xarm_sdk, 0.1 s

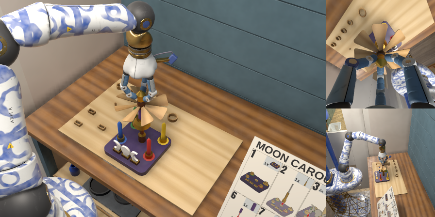R 482 11 243, 0 0 -100, -94 -33 1, 21, tips 0 -17 146, 17 9 146, -16 9 146. Camera -69 -437 921, 58 39 -72, 58 -81 3
arm.set_servo_cartesian([482.2, 11.4, 243.4, 179.7, 0.0, -70.6])
arm.set_gripper_position(126)
arm.move_thumb(0.0, -17.4, 145.8)
arm.move_index(17.1, 9.4, 145.9)
arm.move_middle(-16.4, 9.1, 146.0)

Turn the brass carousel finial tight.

arm.set_servo_cartesian([481.5, 10.4, 244.4, 179.7, 0.0, -64.6])
arm.set_gripper_position(48)
arm.move_thumb(0.0, -18.4, 145.8)
arm.move_index(18.1, 9.4, 145.9)
arm.move_middle(-17.4, 9.1, 146.0)
